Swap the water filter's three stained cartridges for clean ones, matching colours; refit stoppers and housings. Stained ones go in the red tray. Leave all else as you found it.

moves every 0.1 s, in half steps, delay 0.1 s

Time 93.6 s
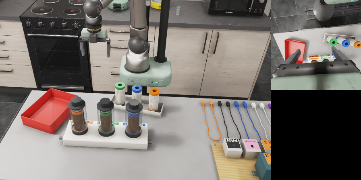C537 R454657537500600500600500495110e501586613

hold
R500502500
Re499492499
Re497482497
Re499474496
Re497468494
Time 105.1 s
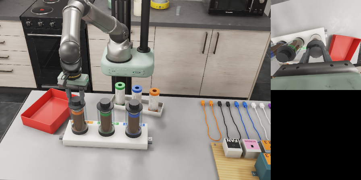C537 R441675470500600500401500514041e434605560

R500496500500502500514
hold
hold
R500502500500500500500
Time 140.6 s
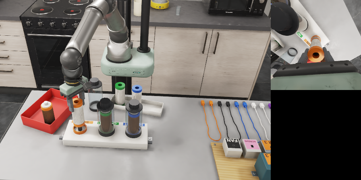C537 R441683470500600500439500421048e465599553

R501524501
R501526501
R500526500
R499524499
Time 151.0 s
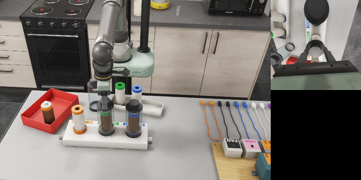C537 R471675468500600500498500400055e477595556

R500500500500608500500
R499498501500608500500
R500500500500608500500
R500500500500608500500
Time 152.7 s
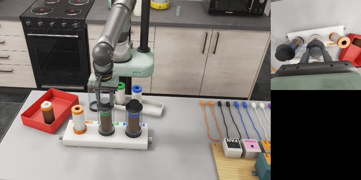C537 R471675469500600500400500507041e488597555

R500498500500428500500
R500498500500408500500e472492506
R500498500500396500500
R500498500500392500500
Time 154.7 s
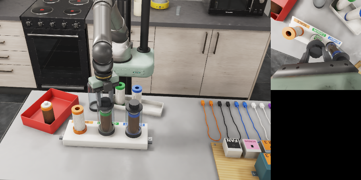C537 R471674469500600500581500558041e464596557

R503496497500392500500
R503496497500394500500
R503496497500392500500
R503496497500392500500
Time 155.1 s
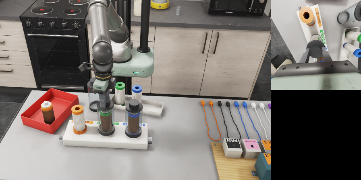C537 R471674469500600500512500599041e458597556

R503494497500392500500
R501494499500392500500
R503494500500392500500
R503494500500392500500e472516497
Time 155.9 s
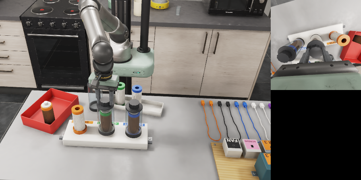C537 R471674469500600500400500509041e447602555

hold
hold
R501494499500500500514
hold
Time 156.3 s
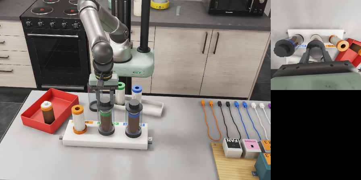C537 R471674469500600500400500495041e446603555

R501496501
hold
R499502501500506500500
R500500500500530500500
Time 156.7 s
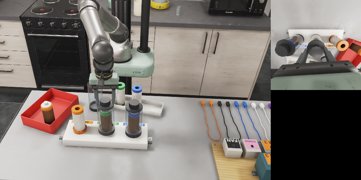C537 R471673468500600499400500496055e447603555

R500500500500558500500
R500502500500582500500
R500500500500600500500
R500500500500606500500
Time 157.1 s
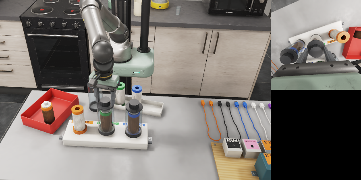C537 R471673468500600499407500536055e449601556

R500500500500608500500
R499500501500608500500
R500500500500606500500
R500500500500608500500
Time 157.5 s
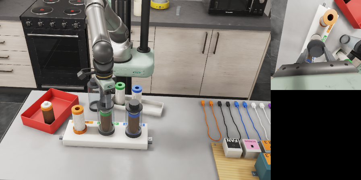C537 R471674469500600500463500593055e455598556

R500500500500608500500
R500500500500608500500
R500500500500608500500e517496500
R500500500500608500500
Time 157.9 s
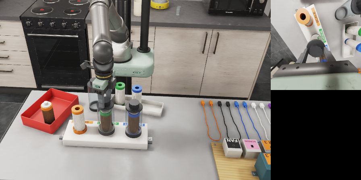C537 R471674469500600500553500585055e462596557

R499502499500608500500
R500500500500608500500
R500500500500606500500
R500500500500608500500
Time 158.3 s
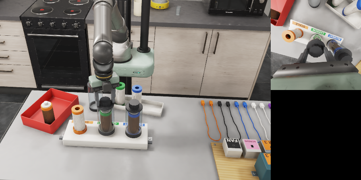C537 R471674468500600500599500517055e467595557

R500500500500608500500
R500500500500606500500
R500500500500608500500
R500500500500608500500
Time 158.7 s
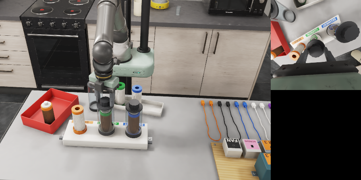C537 R471674468500600500579500439055e472595557

R500500500500608500500
R500500500500608500500
R500502500500606500500
R500502500499608501500
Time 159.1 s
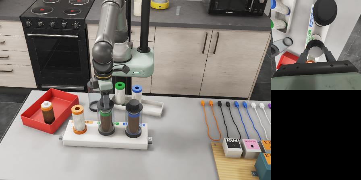C537 R471674468500600500518500402055e476595556

R500500500499608501500
R500500500500608500500
R500500500500608500500
R500500500500606500500e516502499
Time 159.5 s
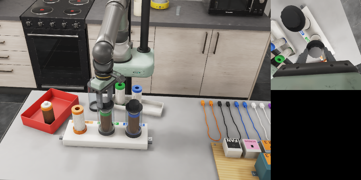C537 R471674468500600500439500421055e482595556

R501500501500604500500
R499502501500596500500
R500502500500580500500
R500500500500546500500
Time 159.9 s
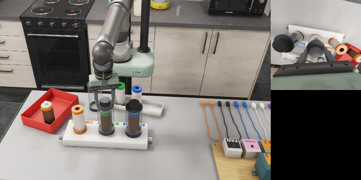C537 R471674469500600500400500495055e487596556

R500500500500516500500
R500500500
hold
R500500500500498500460
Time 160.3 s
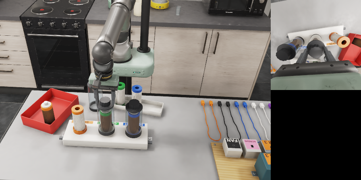C537 R471674469500600500400500509055e487596555

R500500500500498500460
R500500500500500500460
R500500500500500500490
R500500500500496500490
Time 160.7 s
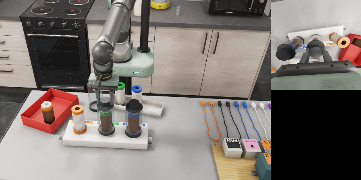C537 R471674469500600500400500509041e487596555

R500500500500472500490
R500500500500442500500
R500498500500416500500
R500498500500400500500
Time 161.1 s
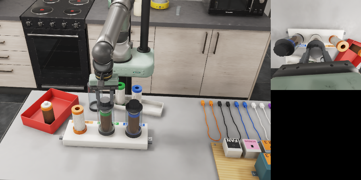C537 R471674469500600500401500486041e486596556

R500498500500394500500
R500498500500392500500
R499498499500392500500
R499498499500394500500
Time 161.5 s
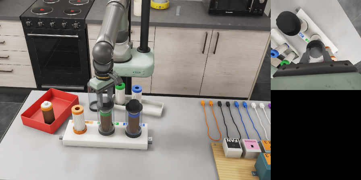C537 R471674469500600500442500419041e481595556

R499498499500392500500
R499498499500392500500
R499498499500394500500
R499498499500392500500
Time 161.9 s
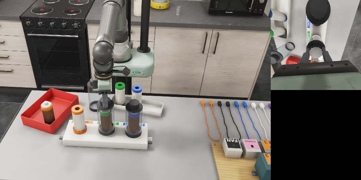C537 R471674469500600500521500402041e476594557

R500498497500392500500
R500498497500392500500
R500496497500392500500
R500496497500394500500
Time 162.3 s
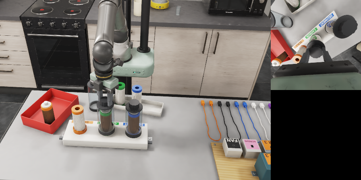C537 R471674469500600500586500450041e471594557

R500496497500392500500
R500496497500392500500
R500496497500392500500
R500496497500392500500e472508497
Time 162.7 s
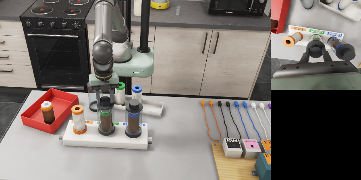C537 R471674469500600500592500540041e465595557

R501496496500392500500
R503496497500392500500
R503496497500392500500
R503496497500392500500
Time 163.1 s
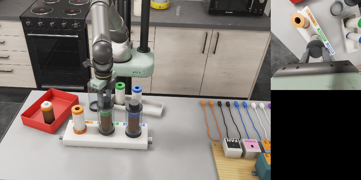C537 R471674469500600500532500595041e459597557

R501496499500392500500
R501496499500392500500
R501494499500392500500
R501494499500392500500
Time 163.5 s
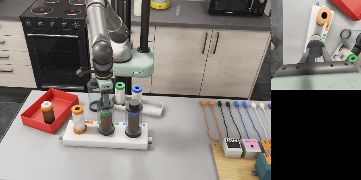C537 R471673469500600500461500592041e455598556

R501494499500392500500e470516496
R503494500500394500500
R503494500500404500500
R501494499500420500500
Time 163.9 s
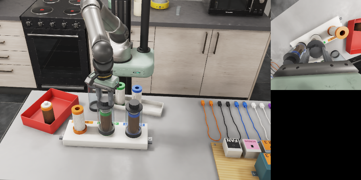C537 R471673469500600500406500533041e449601556

R500500500501454499500
R500500500501486499500
R501500501500498500500
hold
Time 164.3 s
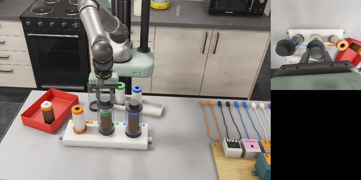C537 R471673468500600500400500496041e447603555

R500496500
R500480500
R500460500500502500500
R500434500500512500500
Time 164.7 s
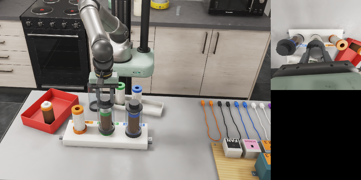C537 R471670468500600500400500496041e448602556

R500414500500524500500
R500404500500528500500
R500402503500528500500
R499404507500528500500
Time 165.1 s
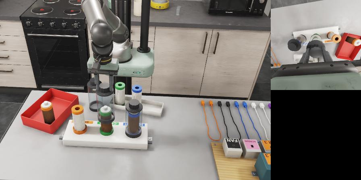C537 R471651469500600500401500513041e453598557

R500414517500528500500
R497440537501528501500
R495472558501528501500
R493508575500528500500
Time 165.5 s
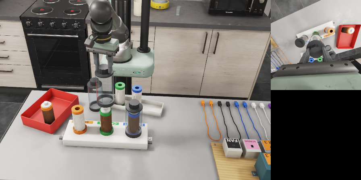C537 R471635475500600500406500535041e455591564

R492538583500528500500
R494560576500528500500
R497574562500528500500
R496586547501528499500e500482537
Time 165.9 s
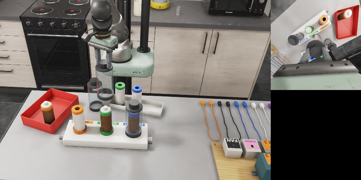C537 R469643490500600499415500552041e454582579

R497590534501528499500e494494517
R497594523500528500500
R500596517500528500500
R501592510500528500500
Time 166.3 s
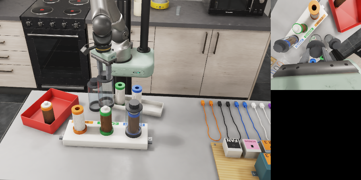C537 R468666498500600500430500572041e453580583

R499584504501528501500
R499564501501528501500
R500542500500526500500
R501528501499520499500
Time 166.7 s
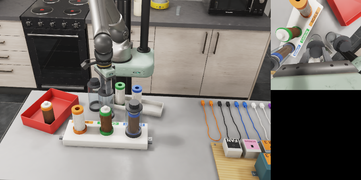C537 R468682499500600500445500584041e453583579

R500518500500512500500
R500508500
hold
R499502501500500500500
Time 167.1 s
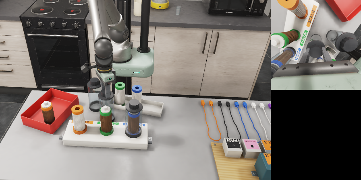C537 R468686499500600500454500589041e453583577

hold
R500504500500500500531
hold
hold
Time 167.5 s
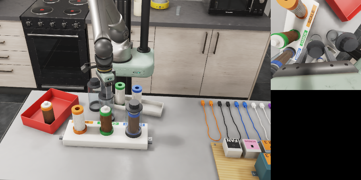C537 R468686499500600500455500589071e453584577

hold
R500496500500502500500
R500486500500516500500
R500474500500530500500
R500462497500534500500
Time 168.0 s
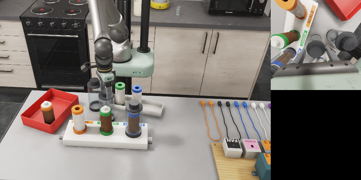C537 R468684499500600500462500593072e454582579

R500456489500536500500
R503460469500536500500
R505470448500536500500
R505478431500536500500
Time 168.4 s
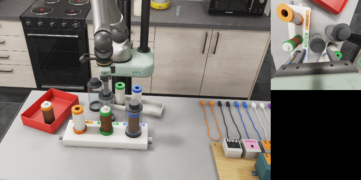C537 R468676496500600499486500599072e456582579

R503484424500536500500
R506492421500536500500
R506500424500534500500
R505508436500534500500
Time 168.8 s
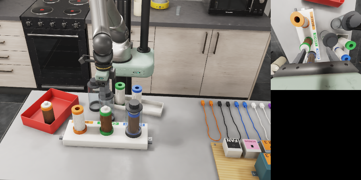C537 R470672478500600500517500598072e458592563

R503518452500536500500
R503532472500536500500
R501542490499536501500
R499544499499536501500
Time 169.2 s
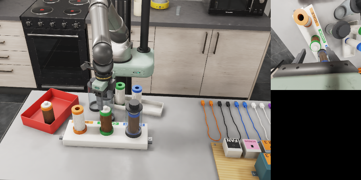C537 R471676469500600501541499591072e460597556

R500544500499536499500
R500546500499536499500
R500544500500534500500
R501534501500524500500
